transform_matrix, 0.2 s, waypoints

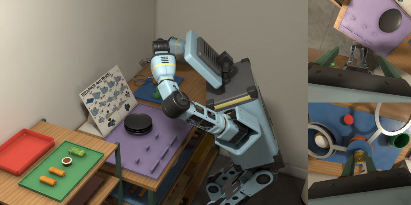R 496 -665 956, 0 0 -100, -9 100 0, 28. L 425 76 1266, 0 0 -100, 0 -100 0, 110. Base. Camera 287 1674 2193, 9 -84 -54, -99 -10 0
right matrix: -0.996 -0.085 0.003 0.496 -0.085 0.996 0.002 -0.665 -0.003 0.002 -1.000 0.956; gripper: 0.028
left matrix: 1.000 0.001 0.004 0.425 0.001 -1.000 -0.002 0.076 0.004 0.002 -1.000 1.266; gripper: 0.110
base: 0.000 0.000 0.000

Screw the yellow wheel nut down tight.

right matrix: -1.000 -0.021 0.003 0.496 -0.021 1.000 0.003 -0.665 -0.003 0.003 -1.000 0.956; gripper: 0.000
left matrix: 1.000 0.001 0.005 0.425 0.001 -1.000 -0.002 0.076 0.005 0.002 -1.000 1.266
